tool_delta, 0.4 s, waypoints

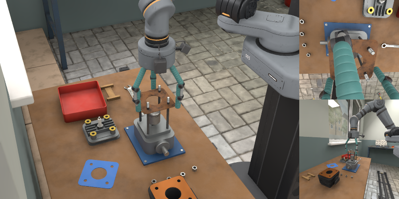R 19 688 894, 1 100 0, -92 0 38, 117. Base. Camera 852, 0 61 80, 100 0 0

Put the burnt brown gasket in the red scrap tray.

R500500493500500500485
